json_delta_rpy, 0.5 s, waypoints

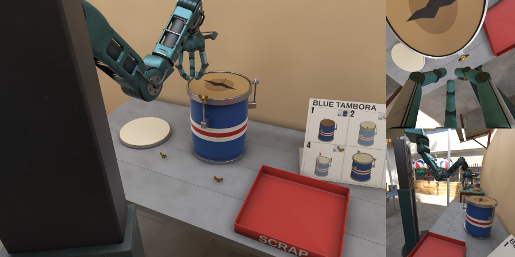R 473 -278 392, -4 0 -100, -100 7 4, 20, tips 0 -19 153, 16 9 152, -16 9 153. Base. Camera -523 -218 831, 83 -4 -55, -8 -100 -4

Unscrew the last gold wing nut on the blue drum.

{"arm": {"position": {"x": 1.5, "y": 0.8, "z": 0.0}, "rotation": {"roll": -0.4, "pitch": 0.2, "yaw": 0.3}, "thumb": {"thumb_x": 0.0, "thumb_y": -0.1, "thumb_z": 0.0}, "index": {"index_x": 0.7, "index_y": 0.8, "index_z": 0.5}, "middle": {"middle_x": 0.3, "middle_y": -0.4, "middle_z": 0.1}}, "base": {"forward": -71.9, "left": 1.9, "turn_left": -3.1}}
